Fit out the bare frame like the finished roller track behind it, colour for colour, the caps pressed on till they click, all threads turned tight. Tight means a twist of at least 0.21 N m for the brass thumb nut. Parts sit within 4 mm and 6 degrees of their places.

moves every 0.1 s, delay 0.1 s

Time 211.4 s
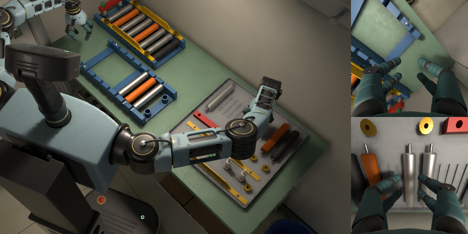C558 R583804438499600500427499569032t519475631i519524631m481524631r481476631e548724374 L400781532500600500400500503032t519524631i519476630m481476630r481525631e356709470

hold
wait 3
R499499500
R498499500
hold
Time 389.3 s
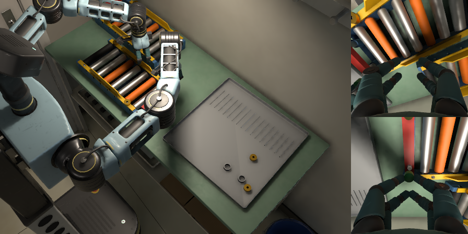C558 R496786475500600500429500570014t519484630i519514631m481505628r481493628e490724398 L467781501500600500470500595034t519525631i519475631m481476631r481525631e392709493

R493504493
R494508494501500500500
R496512496
R497513498
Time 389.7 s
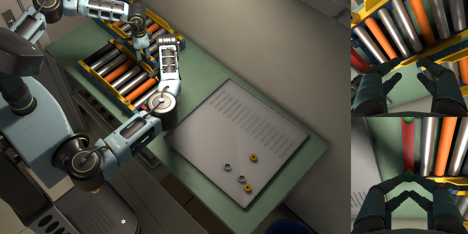C558 R494787473501600501429500570014t519484630i519514631m481505628r481493628e492723396 L467780501500600500470500595034t519525631i519475631m481476631r481525631e392709493

R499510498
R499506498
hold
hold
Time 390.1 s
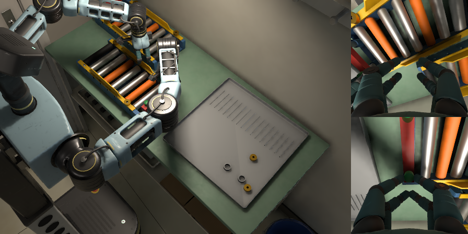C558 R494791473500600502429499570014t519484630i519514631m481505628r481493628e492725396 L467781501500600500470500595034t519525631i519475631m481476631r481525631e392709493

R499500499
hold
hold
hold
Rt500506498i500490496m500497498r500504498
